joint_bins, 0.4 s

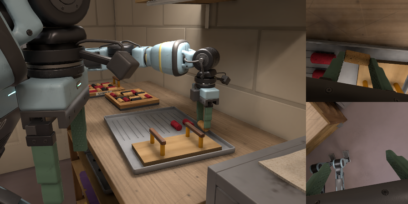R joints 144 73 -80 119 -70 112 -130, 403 -364 192, 0 0 -100, 0 -100 0, 110. L joints 128 8 -92 40 -86 91 -136, 694 128 49, 0 0 -100, 21 -98 0, 48. Torso joints 277. Base. Camera 510 -666 369, 2 95 -30, 100 -3 -2

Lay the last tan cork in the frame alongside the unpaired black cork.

128 128 128 128 128 128 128 255 139 180 132 207 132 136 194 103 128 128 128 128
